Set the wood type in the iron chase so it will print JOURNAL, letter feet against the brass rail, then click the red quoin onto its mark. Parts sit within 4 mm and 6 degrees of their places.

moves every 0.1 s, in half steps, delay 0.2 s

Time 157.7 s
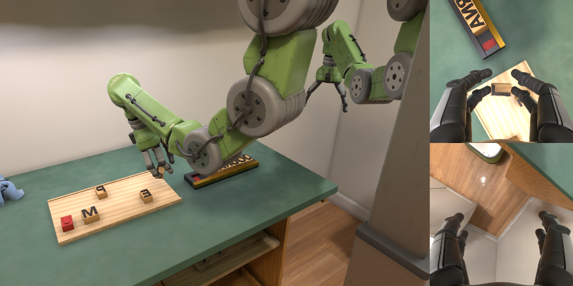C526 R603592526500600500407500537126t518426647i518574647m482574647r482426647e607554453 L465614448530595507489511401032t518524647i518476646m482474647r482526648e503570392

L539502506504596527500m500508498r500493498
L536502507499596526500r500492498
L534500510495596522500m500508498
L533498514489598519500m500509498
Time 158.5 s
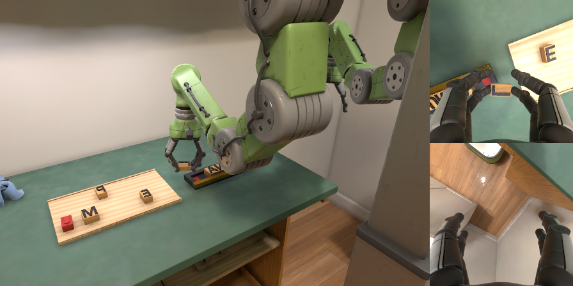C526 R603592526500600500407500537126t518426647i518574647m482574647r482426647e607554453 L479615453491599488400491499032t518524647i518476646m482474647r482526647e517568392

L530506523471586507500
L526510522472574505500m500511497
L521514518475558505500r500489497
L517512511480542502500
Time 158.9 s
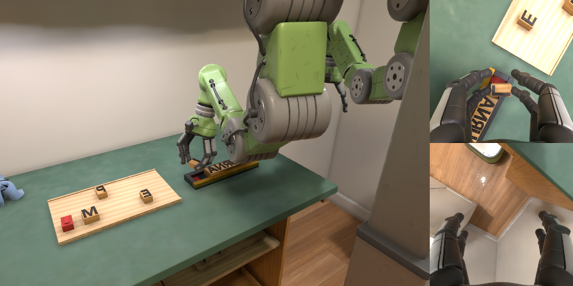C526 R603592527500600500407500537126t518426647i518574647m482574647r482426647e607554453 L485615457475595480418490557032t518524647i518476646m482474647r482526647e520566395

L512510507487526500500
L506506502494514501500m500512497r500488497
hold
hold
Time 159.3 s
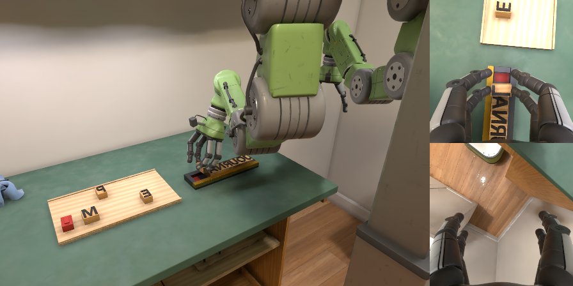C526 R603593527500600500407500537126t518426647i518574647m482574647r482426647e607554453 L488618461465591475442500582032t518524647i518476646m482474647r482526647e522564399

hold
Lm500513496r500487496
Le499468504
Lr500486496
Lm500514496
hold
Lr500486496
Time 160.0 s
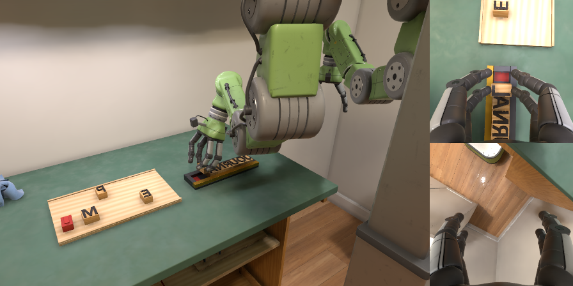C526 R603592527500600500407500537126t518426647i518574647m482574647r482426647e607554453 L489618461465590476444500583032t518524647i518476646m482475647r482526647e522564399

Lr500485496
L498502499m500515496
L498506499
L498510499
L500516497r500484496
L500520497m500516496
L501518498
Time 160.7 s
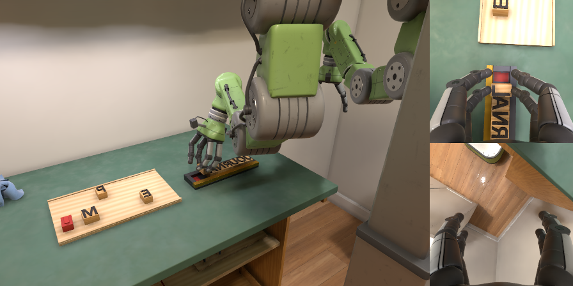C526 R603592527500600500407500537126t518426647i518574647m482574647r482426647e607554453 L488620461465590476444500583032t518524647i518476646m482475647r482526647e522565400

L501514498
L503510500r500483495
L503506500500502500500m500517495
hold
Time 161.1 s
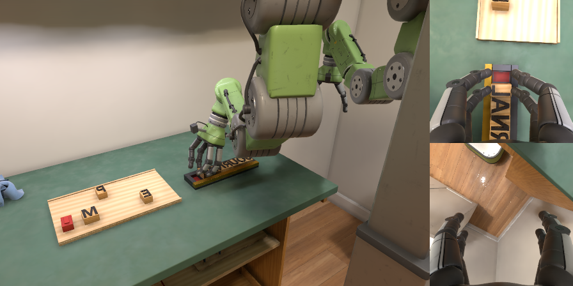C526 R603592527500600500407500537126t518426647i518574647m482574647r482426647e607554453 L489624461465590476444500583032t518524647i518476646m482475647r482525647e522566400

hold
Lr500482495
hold
Lm500518494
hold
Lt500506500i500494500m500512495r500488495
Lt500510500i500490500m500506496r500493496
Lm500505497r500495497
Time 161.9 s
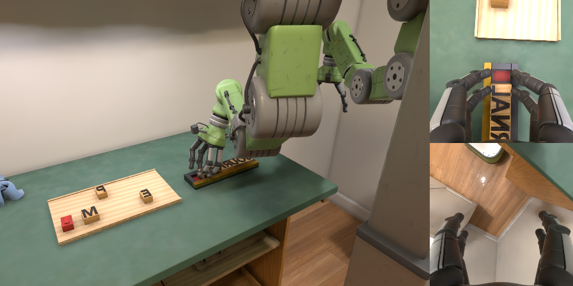C526 R603592527500600500407500537126t518426647i518574647m482574647r482426647e607554453 L489624461464590476445500583032t518524647i518476646m482475647r482525647e522566400

Lm500503498r500496498
Lm500502499r500497499
Lm500501499r500499499
Lm500500499r500500499
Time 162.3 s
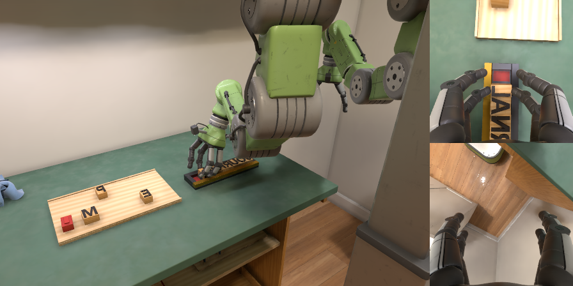C526 R603592527500600500407500537126t518426647i518574647m482574647r482426647e607554453 L489625461464590476445500583051t518534647i518467646m482474645r482526645e522566400

Lm500499500r500501500
Lm500497500r500503500
Lm500496501r500504501
Lm500495501r500505501
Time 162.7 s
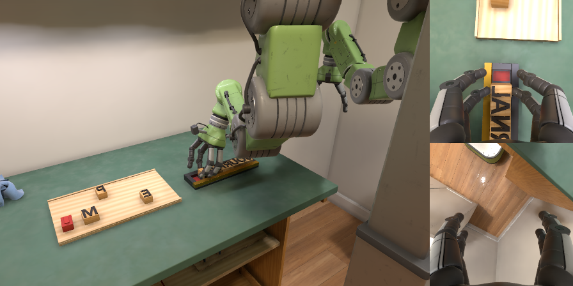C526 R603592527500600500407500537126t518426647i518574647m482574647r482426647e607554453 L489625461464590476445500583052t518534647i518466646m482472645r482527645e522566400

Lm500495501r500505501
Lm500497501
L500494497t500499500i500502500m500501501r500499501
L500484497t500493499i500510499m500510499r500490499
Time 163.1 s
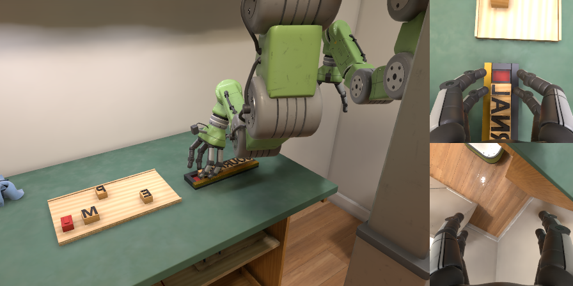C526 R603592527500600500407500537126t518426647i518574647m482574647r482426647e607554453 L489625461464590476445500583052t518534647i518466646m482467646r482532646e522566400

L494470495t500487497i500519496m500519496r500480496
L485456487t500483496i500524493m500524493r500476493
L466454475t500504501i500494501m500494501r500507501
L442464460
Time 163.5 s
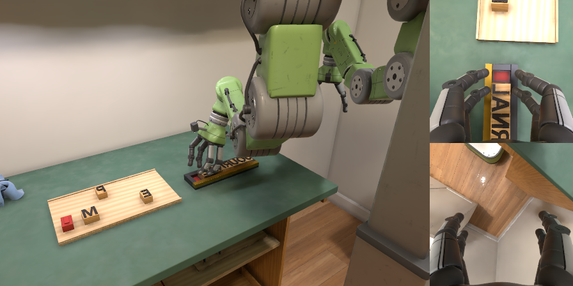C526 R603593527500600500407500537126t518426647i518574647m482574647r482426647e607554453 L489621461464590476445500583038t518528646i518474645m482475645r482525645e522565400

L420478443500502500500
L397490430500504500500
L386498421
L380500416499502502500
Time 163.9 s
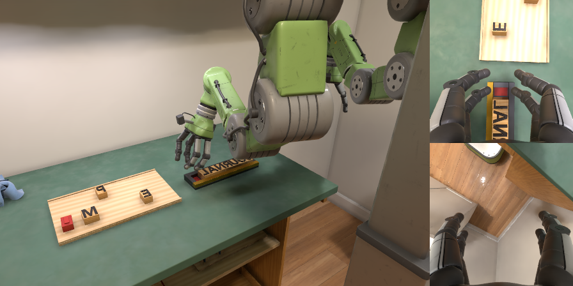C526 R603593527499600500407500537126t518426647i518574647m482574647r482426647e607554453 L477614453465591477445500584044t518531646i518471646m482472646r482529646e520564394

L379502417499504502500
L379500417
L379500417500504503500
L379500417500504503500
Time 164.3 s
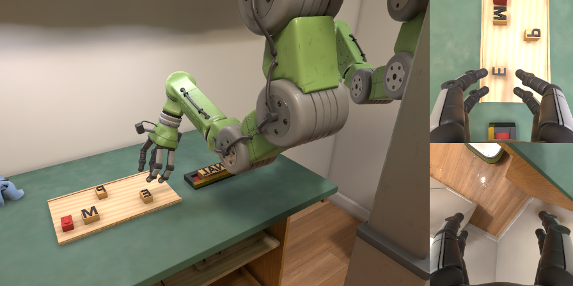C526 R603592526499600500407500537126t518426647i518574647m482574647r482426647e607554453 L452614436465591478447501585047t518532647i518468646m482469646r482531646e516566386

L379504417500504503500
L380508419
L392514426500504503500
L411516439
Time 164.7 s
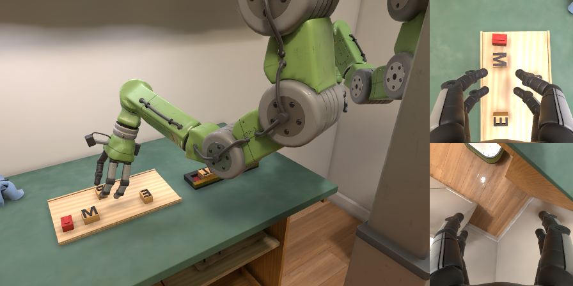C526 R603592526499600500407500537126t518426647i518574647m482574647r482426647e607554453 L426614419464591479449500586047t518532647i518468646m482469646r482531646e508566384

L433514452
L458508470
L479504485
L492502494500502500500
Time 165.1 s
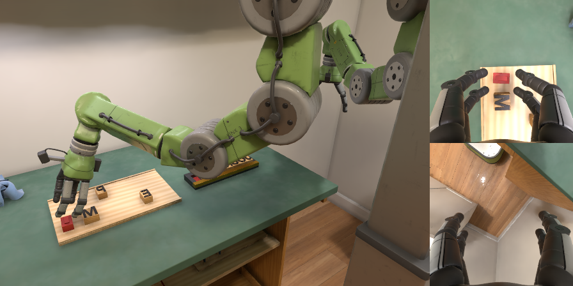C526 R603592526500600500407500537126t518426647i518574647m482574647r482426647e607554453 L405618404464591479451500587047t518532647i518468646m482469646r482531646e497565383

hold
hold
hold
hold
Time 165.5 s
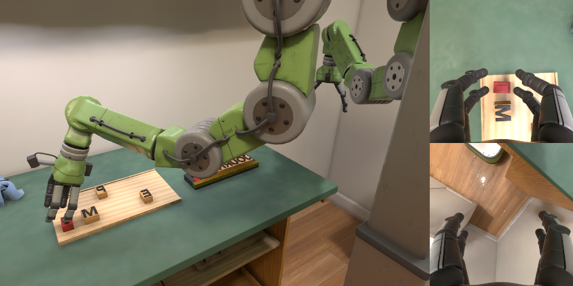C526 R603592526500600500407500537126t518426647i518574647m482574647r482426647e607554453 L403618403464591480452500587047t518532647i518468646m482469646r482531646e496565383

hold
hold
L503498500
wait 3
L500506500
L499514502
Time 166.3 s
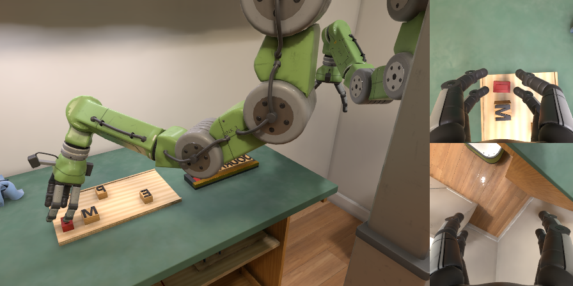C526 R603592526500600500407500537126t518426647i518574647m482574647r482426647e607554453 L403618403463591480452500587047t518532647i518468646m482469646r482531646e496565383

L499524502500500503500
L500530500
L501526498
L501518498500500500500
